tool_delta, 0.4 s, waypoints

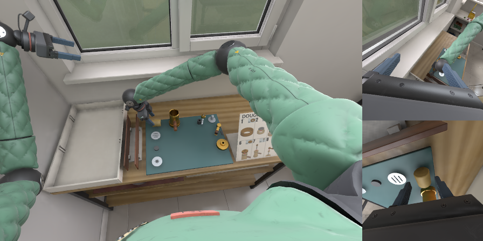R -169 776 585, 37 93 4, -10 0 100, 60. L -444 368 635, 72 51 47, 54 2 -84, 110. Camera 851, 0 80 60, 100 -1 0

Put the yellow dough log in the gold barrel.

R508500545501500502500 L500500500500500500500
